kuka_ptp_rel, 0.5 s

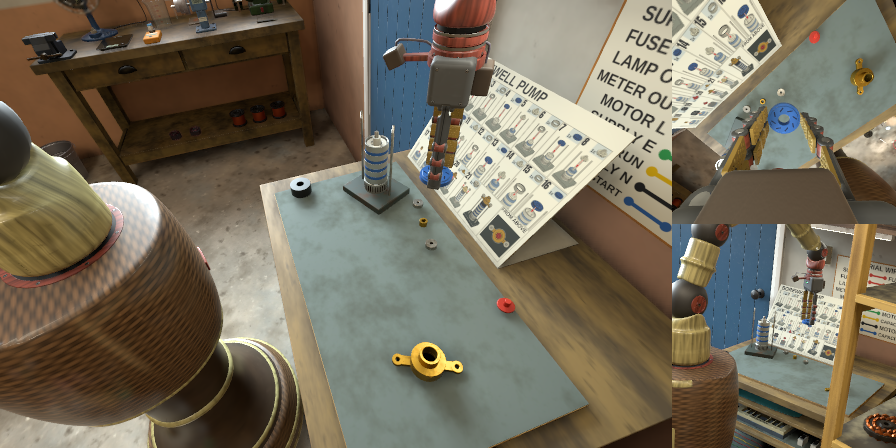R joints 27 20 24 82 0 52 29, 589 -290 227, 1 -1 -100, -83 -55 0, 52. Torso joints 299. Base. Camera 218 -561 555, 36 59 -72, 81 -58 -8

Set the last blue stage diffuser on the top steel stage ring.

PTP_REL {A1 -10.62, A2 -3.96, A3 -0.21, A4 2.68, A5 0.19, A6 1.42, A7 6.34}
GRIP(47.3)
